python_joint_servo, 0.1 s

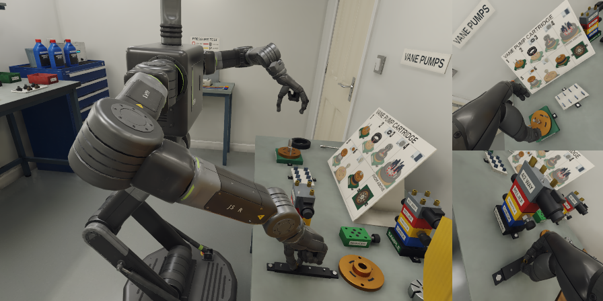R joints 89 83 -121 107 92 -23 -19, 388 -376 26, 0 -1 -100, 81 59 0, 0, tips 15 37 124, 16 57 125, 7 44 70, -9 40 62, -21 40 56. L joints 94 58 -83 132 62 -85 73, 413 189 247, 0 0 -100, -100 2 0, 72, tips 15 -3 125, 23 -90 126, 6 -91 126, -10 -40 66, -22 -39 59. Torso joints 316. Base. Camera 245 -865 530, -7 91 -41, 99 9 4
right.servo_j([1.551, 1.445, -2.104, 1.862, 1.601, -0.394, -0.335])
right.gripper.move(0.000)
right.move_thumb(0.015, 0.037, 0.124)
right.move_index(0.016, 0.057, 0.125)
right.move_middle(0.007, 0.044, 0.070)
right.move_ring(-0.009, 0.040, 0.062)
right.move_little(-0.021, 0.040, 0.056)
left.servo_j([1.640, 1.013, -1.441, 2.302, 1.078, -1.484, 1.274])
left.gripper.move(0.072)
left.move_thumb(0.015, -0.003, 0.125)
left.move_index(0.023, -0.090, 0.126)
left.move_middle(0.006, -0.091, 0.126)
left.move_ring(-0.010, -0.040, 0.066)
left.move_little(-0.022, -0.039, 0.059)
torso.move(0.316)
base.move(0.000, 0.000, 0.000)

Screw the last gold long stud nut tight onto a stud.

right.servo_j([1.574, 1.469, -2.078, 1.874, 1.653, -0.451, -0.413])
right.move_thumb(0.017, 0.049, 0.120)
right.move_index(0.018, 0.045, 0.121)
right.move_middle(0.007, 0.044, 0.067)
right.move_ring(-0.009, 0.040, 0.059)
right.move_little(-0.021, 0.039, 0.055)
left.gripper.move(0.073)
left.move_thumb(0.015, -0.002, 0.125)
left.move_index(0.023, -0.091, 0.126)
left.move_little(-0.021, -0.039, 0.059)
